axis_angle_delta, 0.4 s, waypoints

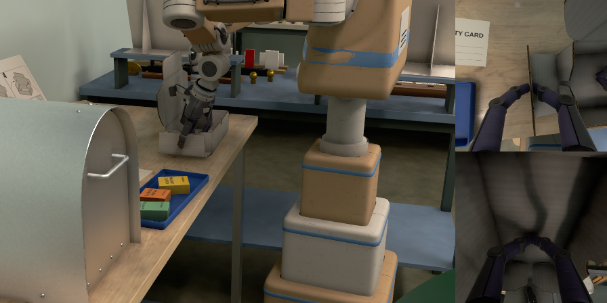R 435 -12 18, -3 28 -96, -99 -17 -1, 0, tips 0 -5 144, 0 4 145. L 403 155 51, 39 -4 -92, 11 -99 9, 0, tips 0 7 145, 0 -7 146. Base. Camera -248 1589 580, 32 -89 -33, -94 -35 2

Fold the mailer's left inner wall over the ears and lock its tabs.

right position: -0.6 -0.3 -1.3; rotation: -0.56 0.83 -0.02 1.1; thumb: 0.0 2.5 -1.5; index: 0.0 -3.6 -2.6
left position: 0.1 -0.4 1.2; rotation: 0.81 0.48 0.33 0.7; thumb: 0.0 -1.1 -0.5; index: 0.0 1.7 -0.9
base: 0.0 0.0 0.0
